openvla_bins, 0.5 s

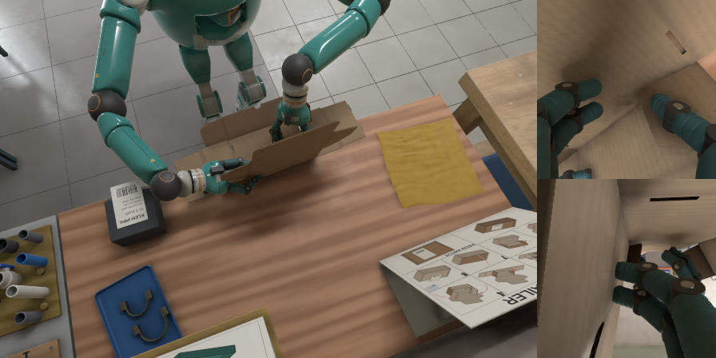R -38 -21 870, 86 -16 49, -36 -86 36, 0, tips 0 -19 143, 12 -3 142, -12 -7 141. L 63 -99 921, -1 65 76, 89 35 -29, 42, tips 0 30 145, 12 -29 147, -12 -29 147. Base. Camera 1646, 1 -36 -93

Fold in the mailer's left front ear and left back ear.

128 128 128 128 128 128 0 128 128 128 128 128 128 128 128 128 138 108 126 123 125 131 85 128 128 128 128 128 128 128 128 128 128 128 128
